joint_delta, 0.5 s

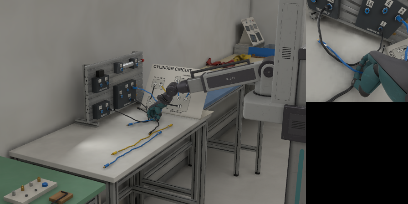R joints -9 74 62 -6 -40 37, 670 115 -5, -1 26 -97, 94 -32 -10, 0, tips 17 38 104, 20 54 103, 7 33 78, -8 29 71, -16 30 61. Torso joints 697. Base. Camera -469 2328 809, 44 -86 -27, -89 -46 0

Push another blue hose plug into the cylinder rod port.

R519532485500451521500t500505498i501494496m500499493r500499494l500500497 B500500500
